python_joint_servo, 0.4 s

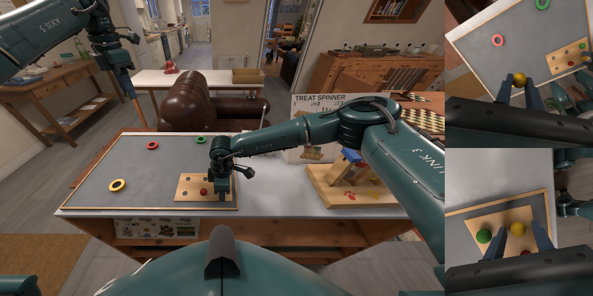R joints 92 12 -112 96 -91 68 -5, 405 0 871, 0 0 -100, -100 2 0, 46. L joints 107 35 -86 57 -85 107 -16, 576 291 1163, 2 -2 -100, -64 -77 0, 23. Torso joints 417. Base. Camera 113 0 1351, 74 0 -67, 0 -100 0
right.servo_j([1.597, 0.205, -1.961, 1.680, -1.592, 1.190, -0.080])
right.gripper.move(0.046)
left.servo_j([1.871, 0.606, -1.507, 0.991, -1.479, 1.875, -0.280])
left.gripper.move(0.023)
torso.move(0.417)
base.move(0.000, 0.000, 0.000)

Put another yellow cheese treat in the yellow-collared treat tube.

right.servo_j([1.596, 0.205, -1.961, 1.679, -1.593, 1.190, -0.081])
right.gripper.move(0.000)
left.gripper.move(0.000)
